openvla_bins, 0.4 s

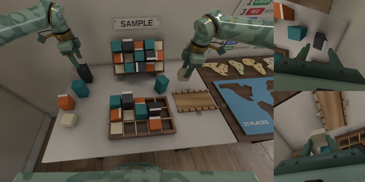R 237 -97 532, 1 56 83, -6 82 -56, 48. L -302 -156 562, 0 57 82, -13 -81 57, 61. Base. Camera 527, 0 -57 -82

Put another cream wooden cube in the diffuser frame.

77 162 83 128 118 115 88 128 128 128 128 128 128 142 128 128 128
